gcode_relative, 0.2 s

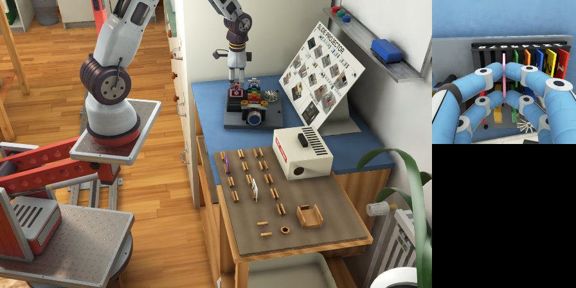R 645 342 112, 0 1 -100, -11 99 1, 0, tips 19 -7 146, 18 8 146, -18 8 147, -18 -7 146. Base. Camera 821 -1081 924, -14 78 -61, 99 17 -1

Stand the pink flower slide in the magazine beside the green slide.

G91 G1 X-2.7 Y-0.8 Z-1.8 A0.4 B-4.2 C0.5 S0.0
